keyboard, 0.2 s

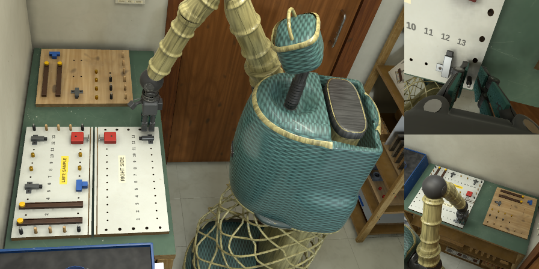R -20 1424 1383, 0 100 0, -14 0 99, 23. Base. Camera 1472, 10 72 69, 99 -14 0

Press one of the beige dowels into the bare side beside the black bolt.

> a4 r28 w13 z7
